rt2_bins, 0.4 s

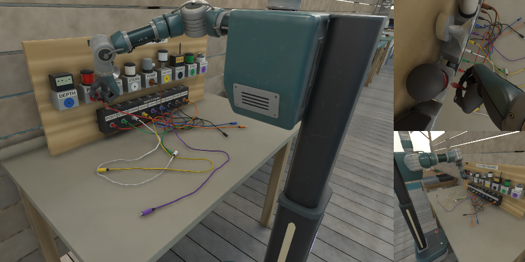R 663 98 205, 41 45 -79, -3 -86 -51, 0, tips 18 37 106, 19 57 108, 7 46 62, -10 44 56, -22 42 51. Base. Camera -169 574 557, 53 -71 -46, -78 -62 5

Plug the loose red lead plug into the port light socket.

0 133 127 129 128 129 127 255 128 128 128 128 128 128 128 128 128 128 128 128 128 128 128 128 128 128
